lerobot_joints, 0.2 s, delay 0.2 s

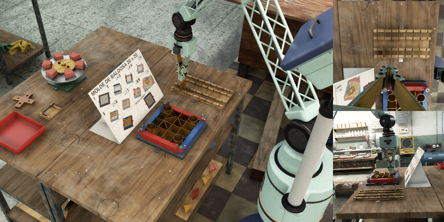R joints 20 37 105 1 39 77, 738 -246 151, 0 1 -100, -99 12 0, 0. Torso joints 166. Base. Camera -55 1171 1403, 39 -62 -68, -85 -53 0
{"j1.pos": 19.5, "j2.pos": 36.5, "j3.pos": 105.0, "j4.pos": 1.2, "j5.pos": 38.6, "j6.pos": 76.6, "grip.pos": 0, "t1.pos": 165.5, "forward.pos": 0.0, "left.pos": 0.0, "turn_left.pos": 0.0}

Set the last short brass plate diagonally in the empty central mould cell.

{"j1.pos": 21.3, "j2.pos": 38.8, "j3.pos": 102.2, "j4.pos": 0.8, "j5.pos": 38.9, "j6.pos": 70.9, "grip.pos": 11, "t1.pos": 165.5, "forward.pos": 0.0, "left.pos": 0.0, "turn_left.pos": 0.0}
